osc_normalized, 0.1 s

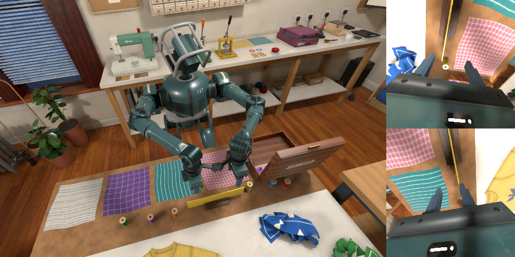R 587 -88 154, 0 0 -100, 100 1 0, 41. L 586 90 155, -1 1 -100, -100 -1 1, 72. Base. Camera 970 -140 864, -71 12 -69, 22 97 -6

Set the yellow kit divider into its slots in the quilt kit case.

[0.031, 0.003, -0.062, 0.000, 0.001, 0.005, 0.31, 0.028, 0.003, -0.059, -0.001, 0.001, 0.005, 0.06, 0.000, 0.000, 0.000]
